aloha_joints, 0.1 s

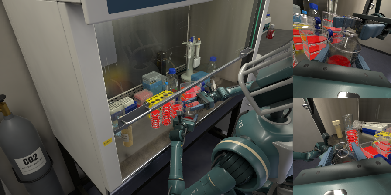R joints 79 60 -82 130 60 -11 24, 430 -29 925, 42 90 -13, 90 -43 0, 58. L joints 26 25 -35 120 -107 39 -27, 435 -42 854, 34 -94 -6, -94 -34 -1, 71. Torso joints 196. Camera -95 741 1535, 64 -57 -51, -68 -73 -5
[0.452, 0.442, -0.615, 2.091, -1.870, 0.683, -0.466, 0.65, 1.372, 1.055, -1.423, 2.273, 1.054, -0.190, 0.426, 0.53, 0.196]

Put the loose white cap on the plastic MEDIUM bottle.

[0.451, 0.442, -0.615, 2.092, -1.871, 0.682, -0.468, 0.56, 1.435, 1.143, -1.486, 2.317, 1.131, -0.162, 0.373, 0.53, 0.196]
